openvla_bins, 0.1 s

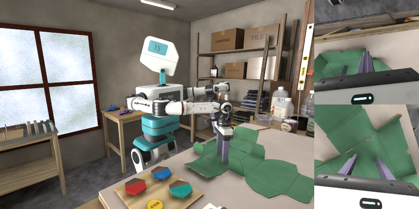R 330 262 854, 3 98 22, 3 -22 98, 69. L 367 164 1037, 15 99 7, 78 -16 61, 0. Base. Camera 502, -3 -98 -22

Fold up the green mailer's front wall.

128 128 128 128 128 128 139 133 126 121 128 128 128 0 128 128 128
